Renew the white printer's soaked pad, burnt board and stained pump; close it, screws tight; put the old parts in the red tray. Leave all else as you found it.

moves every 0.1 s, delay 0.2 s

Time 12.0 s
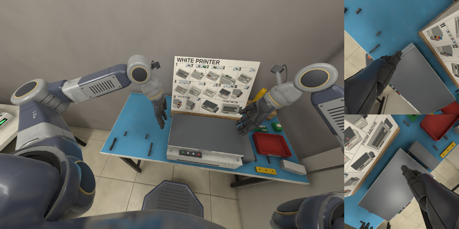C553 R561596317414549513549587493029t556604574i526640601m505655600r482645598l461620589e624575249 L507599324585550487550414492027t555396575i526361602m505347602r482355597l461379588e403563309

R509502497
Ri501503496
hold
hold
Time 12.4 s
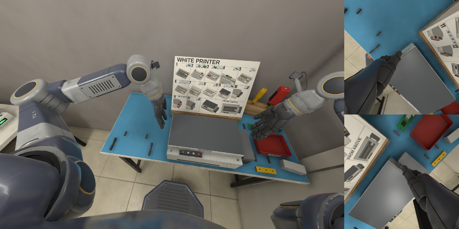C553 R574598314414549513549587493029t556604574i526640601m505655600r482645598l461620589e626574239 L506598324586550487549413492027t555396575i526361602m505347602r482355597l461379588e403563309

hold
R498499499
R497499500 L498500499
L497500500
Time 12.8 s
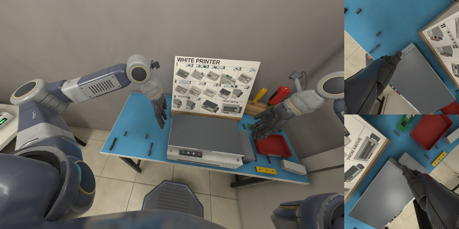C553 R574598314414550513549587493029t556604574i527640601m505655600r482645598l461620589e627574239 L507598324586550487549413492027t555396575i526361602m505347602r482355597l461379588e403563309

hold
hold
hold
R499514499 L502514498
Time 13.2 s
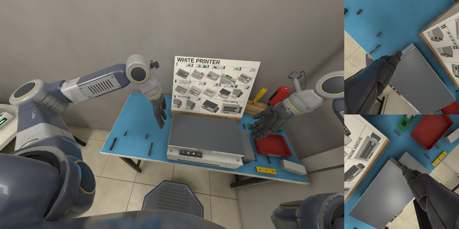C553 R573598314414550513549587493029t556604574i527640601m505655600r482645598l461620589e627574239 L506598324586550487549413492027t555396575i526361602m505347602r482355597l461379588e403563309

R498528499 L504528497
R497533499 L504534497
R496531500 L503531498500499500500e502513499
R492519500 L506519498
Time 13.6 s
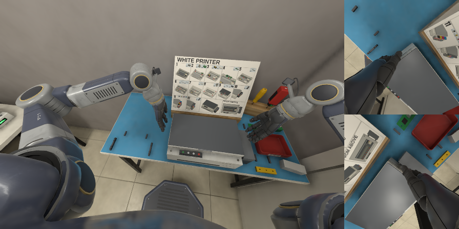C553 R573606314414550513549587493029t556604574i527640601m505655600r482645598l461620589e626578238 L507606324586550487549413492027t555396575i526361602m505347602r482355597l461379588e403567309

R488506500 L510506498
R486500501 L513500497
R485499501 L514499497
R485499501 L514499497
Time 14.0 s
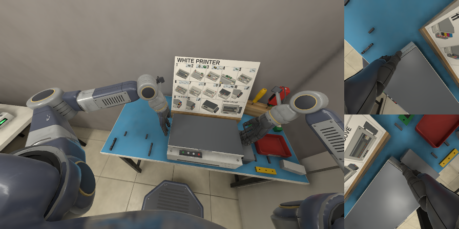C553 R569614315414550513549587493029t556604574i527640601m505655600r482645598l461620589e624583238 L511614323586550487549413493027t555396575i526361602m505347602r482355597l461379588e406571310

R483499501i500501498e500497510 L515499497i501498498
R481499501m500499502 L518499496i501499499m500501502
R479499501i500496504m500498502 L519499496m499501502
R481499501i500496505r500496505 L515498496i502503503m499502503r500503504
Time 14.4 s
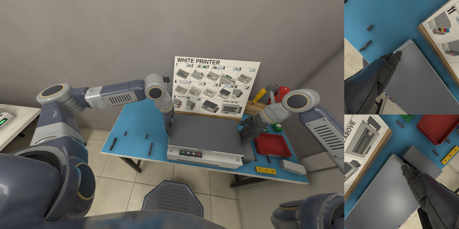C553 R565614316416553513552585492033t556604574i527647592m505657597r482649593l461620589e624582241 L516614323584553488552415493033t555396575i526353592m505344598r482352593l461379588e411570314

Ri500494507m500495506 Li502506507m499505506r500505508
Ri501492508 L510498497m500506509r500507509
Ri501491510m500491510r500493509 Li502508511m500507510r500508511
Ri501490510m500490512r500491511 L510498496i502510512m500508511r501510513
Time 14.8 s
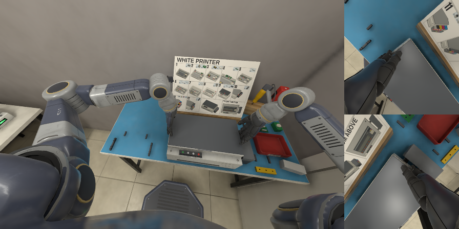C553 R563614316417555513554584491036t556604575i526650588m505659594r482651589l461620588e624581243 L517614322583555488555417493037t555396575i526349586m504340593r482348588l460379588e414569316

Ri501491510m499488515r500489513 Li502510512m499510513
Ri501489512m499487516r500489514 Li502510511m499510513r500511513
R487495500i501489513m499486516r500487515 L512495496m499511513r500512514l500501500
R486492500i501487515m499485517r500487516 L512492496i503509509m499512514r500513514
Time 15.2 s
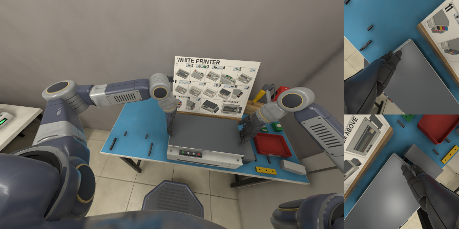C553 R563614316417555513554584491036t556604575i527649587m505660593r482651588l461620588e624581243 L517614322582556488555417493035t555396575i527351589m505341596r482350591l460379588e415568316

R486488499i501488514m499484517r501486517 L511487496r500512514e501500500
R485485499501499507500i500488514m499484518r500485517 L511484495i502510510m499513515r500513515l499496495
R484482499i500488515m499484518r500485517 L511480496i502511511m499514515r500514515
R482480500i500487515m499483517r500483518 L509478497499500492500i501511513m499515516r500515516
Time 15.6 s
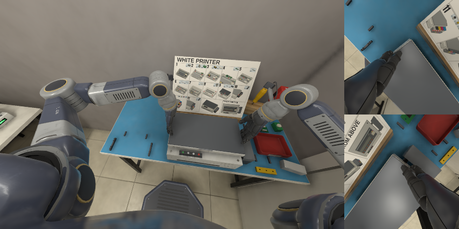C553 R563611316418555513555583491034t556604575i527648590m505658596r482650591l461621588e625579244 L517612322582556488555417492034t555396575i527352590m505342596r482350591l461382591e415567316

R474483502m499484516 L502481499i501512514m499516516r500516517
R464488505i500487514m499483517r501482518 L493485501i501512514m498517517r500517517
R456492507i500487514m499484516r501481518e494502523 L486490503m498518517
R451495509i500487515r501481519 L481494505i501513514r500518518
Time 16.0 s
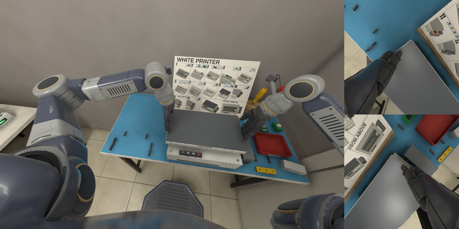C553 R560605317418556512555583491033t556604575i527647592m505656598r482648593l461621588e625575247 L513605323582557488556418492033t555396575i528353591m505343597r482351592l460379588e413563315

R447497509i500486515m499483517r501480519 L478496505m499518517e474514479
R444498510i500485516m499483517r501479519 L476496505i501513514r500518518e472512476
R441497511i500483517m499482517r501480519 L473496506r500519518
R438497512i500483517m499482517r501479519 L471496507i501513514m499518517r500520519
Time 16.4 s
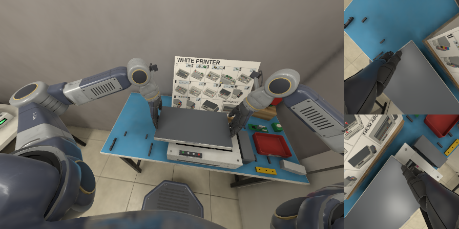C553 R547604321419557512556582491032t556604575i527646593m505655599r482647595l461621588e623573259 L499605327581557488556418492032t555396575i527354592m504345599r482352594l460379588e402564308

R435497512m499482517r501479519e475503540 L468496509i501514515r501521519
R432497513 L466497509r501522520
R430497513i499483516r501479518 L465497509i500515516m499518518r501522520
R430496513 L465497509i500517517m499519518r501523520e485513473
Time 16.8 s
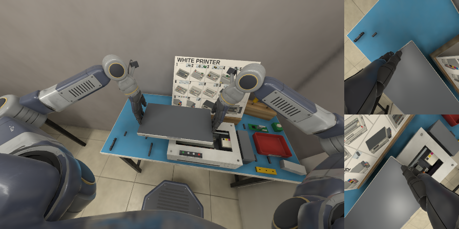C553 R527604326419558511557582492030t556604574i527644596m505654602r482646597l461621588e614570276 L479604333581557488557418492032t555396575i527354593m504345599r482353595l460379588e391566296

R430496513i499483515 L466497509i500518518e488510476
R430496513r501479517 L467497509i500517517m499520518r501523520e490511478
R430495513 L467497509l500501500e494511484
R430495513m499484514 L468498509i500515515r501523519e496510488
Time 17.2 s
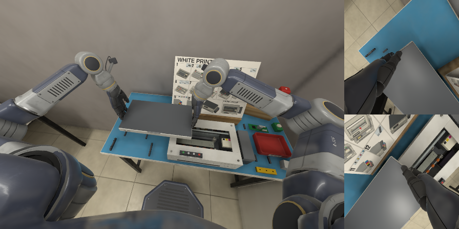C553 R505605333419558511557581491030t556604574i527644597m504653603r482645598l461621588e599567293 L456604339581557488557418493030t555396575i527355595m504346601r482354596l460379588e383567284

R429495513 L468498509i500516515e497510490
R429495513 L469498509i500517515l499496495e499508495
R432499514 L472503511e501508500
R436506516m499485513r501480517 L476510514i500516514e504511507
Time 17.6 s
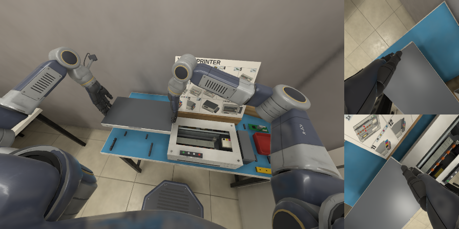C553 R482605339420558511558581491029t556604574i527643597m504652603r482644598l461621588e579565304 L433604346581557488557418493030t555396575i527356597m504347603r482355598l461382591e380567277

R449515517i499484514 L490519515i500516514e507517512
R464522517 L505527515i500517514m499517515e509520515
R476527515 L517531514r501521517e511523517
R481528514r501480517 L523533514e512522517
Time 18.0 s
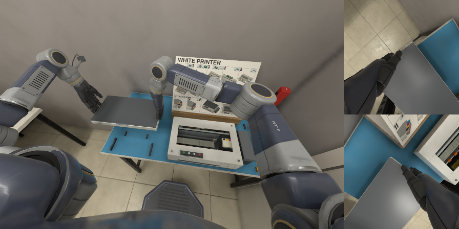C553 R467612348420558511558581492029t556604575i527643597m504652603r482645598l461621588e561565308 L416611353581557488557418493029t555396575i527357597m504348603r482356598l460379588e382567278

R483529513m499486512 L525533513m500516514r501520517
R482528512r501481517 L525533512i499517515
R481516507 L524522507r502519516
R481502501 L523508501m500515513
